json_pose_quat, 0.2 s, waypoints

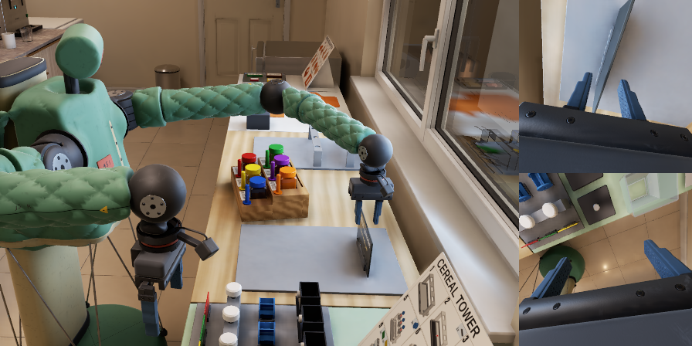R 564 -686 292, 0 0 -100, 0 -100 0, 110. L 923 -56 133, 0 0 -100, -98 -21 0, 40. Base. Camera 824 -1337 860, -14 89 -43, 99 17 2
{"right": {"position": [0.564, -0.686, 0.292], "rotation": [0.001, -1.000, 0.001, 0.001], "gripper": 0.110}, "left": {"position": [0.923, -0.056, 0.133], "rotation": [0.001, -0.776, 0.630, 0.002], "gripper": 0.040}, "base": [0.000, 0.000, 0.000]}

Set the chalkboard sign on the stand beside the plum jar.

{"left": {"position": [0.924, -0.057, 0.107], "rotation": [0.001, -0.758, 0.652, 0.002]}}
